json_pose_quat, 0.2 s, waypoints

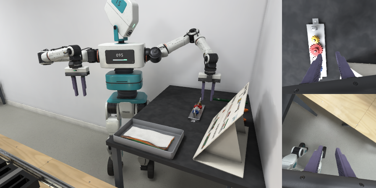R 382 -204 183, 0 -1 -100, 4 -100 1, 40. L 234 585 107, 0 0 -100, 25 97 0, 42. Base. Camera 1315 287 538, -93 -12 -35, -11 99 -3
{"right": {"position": [0.382, -0.204, 0.183], "rotation": [0.003, 1.000, 0.019, 0.002], "gripper": 0.040}, "left": {"position": [0.234, 0.585, 0.107], "rotation": [0.003, 0.126, 0.992, -0.002], "gripper": 0.042}, "base": [0.000, 0.000, 0.000]}

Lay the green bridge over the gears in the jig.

{"left": {"position": [0.211, 0.608, 0.107], "rotation": [-0.002, 0.055, 0.998, 0.000]}}
